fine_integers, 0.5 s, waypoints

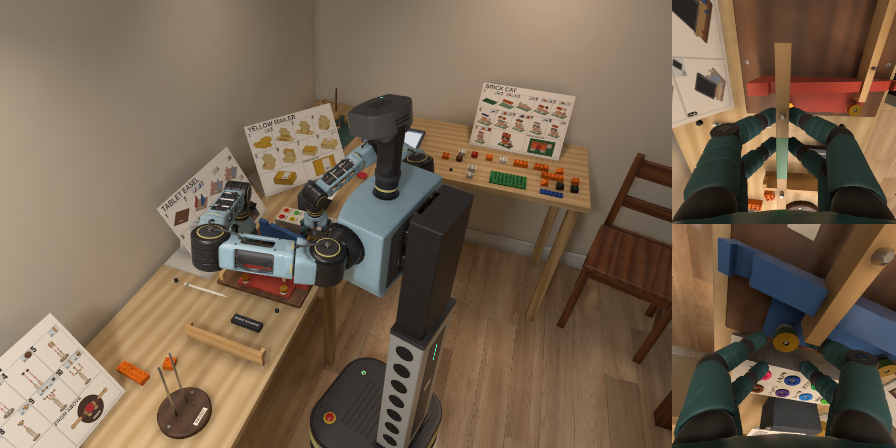R 416 -177 51, 15 -21 -97, 81 58 0, 39, tips 18 -25 131, 19 30 131, -19 25 131, -19 -26 130. L 484 119 162, 4 1 -100, -97 -26 -4, 5, tips 20 9 130, 19 -12 131, -19 -12 130, -19 9 130. Base. Camera -407 903 1212, 43 -64 -64, -82 -57 1
41552,-17715,5056,13257,25818,-1793,3868,1837,-2537,13088,1857,2951,13095,-1857,2527,13056,-1857,-2570,13025,48417,11888,16215,-24694,18974,-410,471,1954,917,12983,1857,-1175,13079,-1857,-1201,13006,-1857,906,13003,0,0,0

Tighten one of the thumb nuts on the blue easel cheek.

40657,-18019,5037,19783,21732,-2675,3352,1838,-2541,13053,1857,2508,13112,-1857,2635,13168,-1857,-2518,13107,48411,11878,16230,-24691,18973,-402,0,1882,-1836,11224,1757,2925,9879,-1957,2699,10006,-1957,-2894,9904,2,0,0
